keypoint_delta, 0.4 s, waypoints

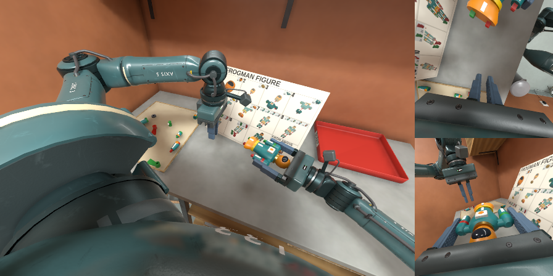R 180 372 324, -76 -6 65, 65 0 76, 102. L 18 347 383, 2 100 2, -41 2 -91, 13. Base. Head 47 44. Camera 528, 0 69 72, 100 0 0

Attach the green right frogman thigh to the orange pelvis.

R500500500506499508494499492 L377529576516500501494499507 B500500500
